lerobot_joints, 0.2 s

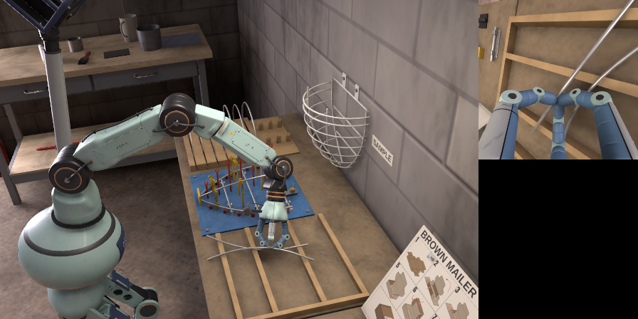R joints 11 52 72 -35 64 -61, 522 -240 854, -25 -50 -83, 25 79 -56, 1, tips 0 -12 132, 6 5 132, -6 4 133. Torso joints 268. Base. Camera 272 -1316 1871, 14 84 -53, 98 -20 -7
{"j1.pos": 10.5, "j2.pos": 51.9, "j3.pos": 72.1, "j4.pos": -35.3, "j5.pos": 63.5, "j6.pos": -61.2, "grip.pos": 1, "thumb_x.pos": 0.0, "thumb_y.pos": -11.5, "thumb_z.pos": 131.9, "index_x.pos": 6.0, "index_y.pos": 4.7, "index_z.pos": 132.2, "middle_x.pos": -5.7, "middle_y.pos": 4.0, "middle_z.pos": 132.5, "t1.pos": 267.7, "forward.pos": 0.0, "left.pos": 0.0, "turn_left.pos": 0.0}

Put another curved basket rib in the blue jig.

{"j1.pos": 6.4, "j2.pos": 56.9, "j3.pos": 68.3, "j4.pos": -45.2, "j5.pos": 71.8, "j6.pos": -53.0, "grip.pos": 0, "thumb_x.pos": 0.0, "thumb_y.pos": -4.6, "thumb_z.pos": 127.0, "index_x.pos": -3.0, "index_y.pos": -2.3, "index_z.pos": 124.2, "middle_x.pos": 4.3, "middle_y.pos": -2.0, "middle_z.pos": 123.6, "t1.pos": 267.8, "forward.pos": 0.1, "left.pos": 0.3, "turn_left.pos": 0.0}
